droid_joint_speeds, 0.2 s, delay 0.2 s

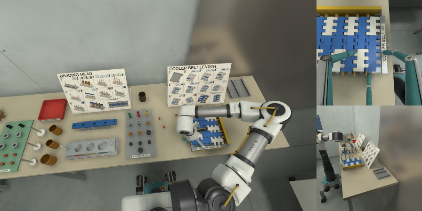R joints 112 51 -125 130 -98 91 106, 332 -284 42, 0 -40 -91, -87 46 -20, 97, tips 0 -56 200, 49 28 199, -46 26 199. Torso joints 370. Base. Head -6 60. Camera 66 -15 999, 49 -5 -87, -10 -99 0

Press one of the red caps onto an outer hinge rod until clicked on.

[-0.05, -0.09, 0.03, -0.01, 0.02, -0.01, 0.08, 0.42, 0.000, 0.000, 0.000, 0.000, 0.000, 0.000, -0.009, 0.005, 0.001, 0.000, 0.000, 0.000, 0.00, 0.00, 0.00]
